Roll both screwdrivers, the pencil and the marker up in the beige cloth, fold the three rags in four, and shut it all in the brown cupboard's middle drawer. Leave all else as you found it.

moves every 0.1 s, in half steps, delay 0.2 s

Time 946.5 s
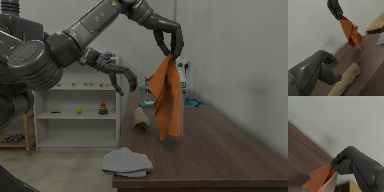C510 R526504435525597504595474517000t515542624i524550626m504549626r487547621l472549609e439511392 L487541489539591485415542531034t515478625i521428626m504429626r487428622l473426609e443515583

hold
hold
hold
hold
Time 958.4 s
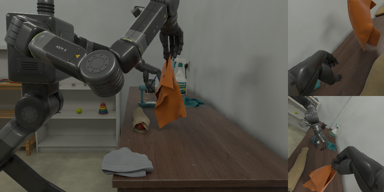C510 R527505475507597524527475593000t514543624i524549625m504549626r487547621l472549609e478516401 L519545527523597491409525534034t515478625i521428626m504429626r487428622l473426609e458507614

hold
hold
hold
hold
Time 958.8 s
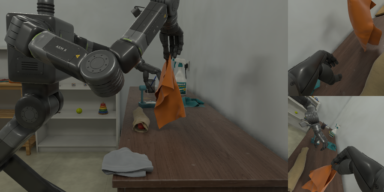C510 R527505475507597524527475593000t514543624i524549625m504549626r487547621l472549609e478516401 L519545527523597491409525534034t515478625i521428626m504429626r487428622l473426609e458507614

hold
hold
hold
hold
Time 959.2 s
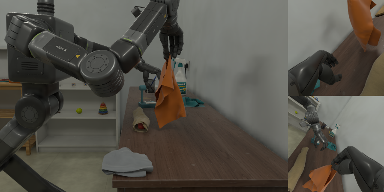C510 R527505475507597524527475593000t514543624i524549625m504549626r487547621l472549609e478516401 L519545527523597491409525534034t515478625i521428626m504429626r487428622l473426609e458507614

hold
hold
hold
hold
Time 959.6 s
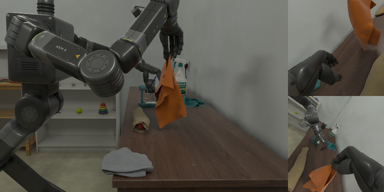C510 R527505475507597524527475593000t514543624i524549625m504549626r487547621l472549609e478516401 L519545527523597491409525534034t515478625i521428626m504429626r487428622l473426609e458507614

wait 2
R502500499
R506506500
R515514502
R524520504
R531528506502500499500 L498498501501500502500
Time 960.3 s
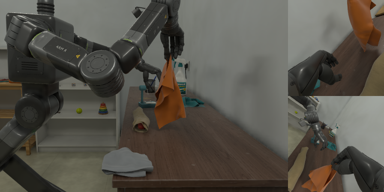C510 R529506475507597524527475593000t514543624i524549625m504549626r487547621l472549609e478516402 L519545527523597491409525534034t515478625i521428626m504429626r487428622l473426609e458507614

R535534505
R535536505502502499500
R535536505502504499500
R533536505504504499500
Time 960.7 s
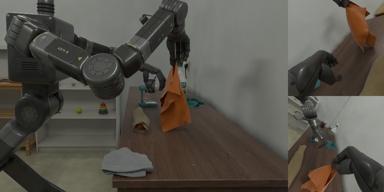C510 R535512476507596525528474592000t514543624i524549625m504549626r487547621l472549609e478519404 L519545527522597491409524534034t515478625i521428626m504429626r487428622l473426609e458507614

R533538505503504497500
R533538505503504497500
R533540505
R535538505502504499500
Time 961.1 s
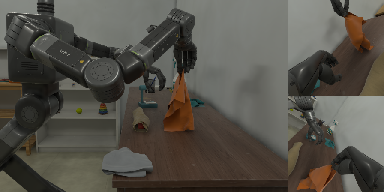C510 R542520477509596527530471591000t514543624i524549625m504549626r487547621l472549609e478522407 L519545527522597491409524534034t515478625i521428626m504429626r487428622l473426609e458507614

R535538505504504499500
R532538503504506499500
R532540503503506497500
R532538503503510497500
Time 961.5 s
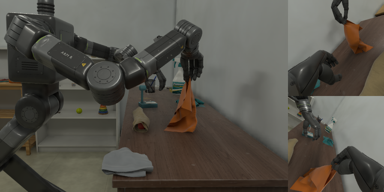C510 R550529478510595529533469589000t514543624i524549625m504549626r487547621l472549609e479524410 L519545527522597491409524534034t515478625i521428626m504429626r487428622l473426609e458507614

R533536505503516497500
R534536503505520496500
R532536503505520496500
R532536503505520496500
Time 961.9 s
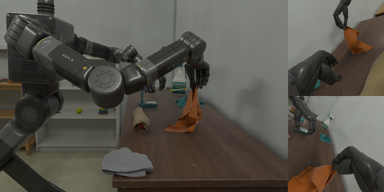C510 R556536479514594530540467586000t514543624i524549625m504549626r487547621l472549609e478527413 L519545527522597491409524534034t515478625i521428626m504429626r487428622l473426609e458507614

R532538503505520496500
R534538503505520496500
R534538503505520496500
R534536503505520496500
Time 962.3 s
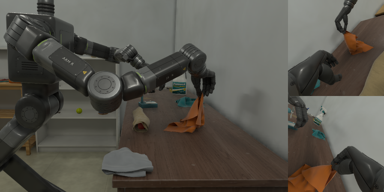C510 R563543480520593531550463578000t514543624i524550625m504549626r487547621l472549609e477531415 L519545527522597491409524534034t515478625i521428626m504429626r487428622l473426609e458507614

R532536503505520495500
R532536503505524495500
R530536504503526495500
R532534503503528497500
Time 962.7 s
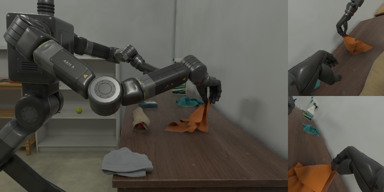C510 R571552481527591531561459568000t514543624i524550626m504549626r487547621l472549609e476534419 L519545527522597491409524534034t515478625i521428626m504429626r487428622l473426609e458507614

R532534503503528497500
R530536504503528495500
R530534502503528495500
R532534501503528495500
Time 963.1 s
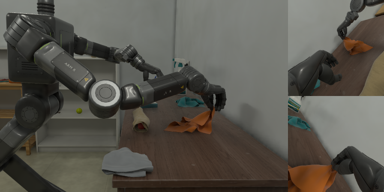C510 R578559481535590527571456555000t515543624i524550626m504549626r487547621l472549609e475538423 L519545527522597491409524534034t515478625i521428626m504429626r487428622l473426609e458507614

R532534501503528497500
R528532502501526496500
R524526504501522498500
R517518501501516498500
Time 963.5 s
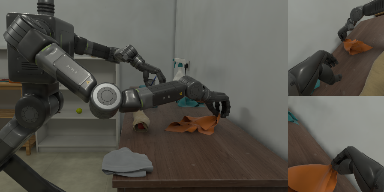C510 R584565482540589522578454543000t515543624i524550626m504549626r487547621l472549609e474540430 L519545527522597491409524534034t515478625i521428626m504429626r487428622l473426609e458507614

R510510499501512498500
R504504499499506498500
hold
hold
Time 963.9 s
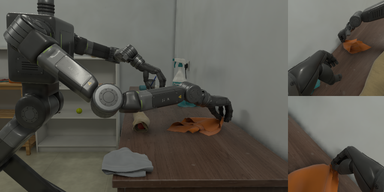C510 R586568482543588519581453536000t515543624i524550626m504549626r487547621l472549609e474541434 L519545527522597491409524534034t515478625i521428626m504429626r487428622l473426609e458507614

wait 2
R496492501500504500500
R494488502501506502500
R491480505499514504500
R489474505499520504500
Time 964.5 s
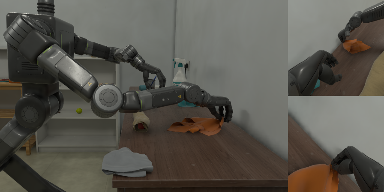C510 R586567482543589518582454533000t515543624i524550626m504549626r487547621l472549609e474541435 L519545527522597491409524534034t515478625i521428626m504429626r487428622l473426609e458507614

R486466510498526507500
R486462508498530507500
R486458510498532509500e505494532
R486462510498532509500e512486521
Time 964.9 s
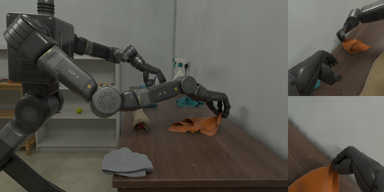C510 R584561484541591510589458519000t515543624i524550626m504549625r487547621l472549609e473543441 L519545527522597491409524534034t515478625i521428626m504429626r487428622l473426609e458507614

R486460510498532507500e517478516
R486464510498532507500e516478518
R484468511499534504500e513478525
R484472511499532504500e514478527
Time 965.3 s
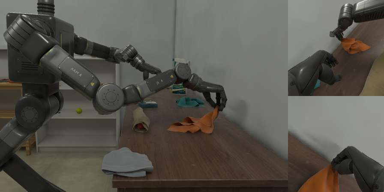C510 R582555485538593501592462502000t515543624i524550626m504548625r487547621l472549609e475540445 L519545527522597491409524534034t515478625i521428626m504429626r487428622l473426609e458506614

R485474513501532504500e515474525
R487476512501532504500e521468523
R487478512501534504500e521464523
R487478512501532502500e522460525
